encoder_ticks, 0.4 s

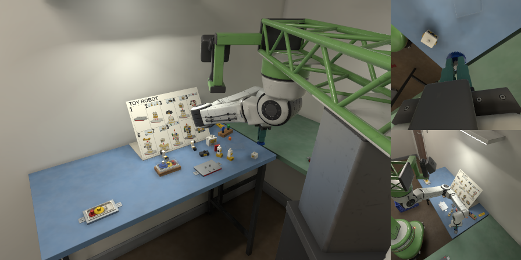R joints -47 66 91 113 -67 -99 -157, 703 -84 81, 0 0 -100, 100 5 0, 10. Torso joints 441. Base. Camera -423 299 733, 88 -4 -47, -4 -100 1
1509,2796,3079,3334,1283,923,264,10,441,0,0,2048

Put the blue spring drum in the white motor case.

1374,2864,3061,3431,1200,907,285,0,441,0,0,2048
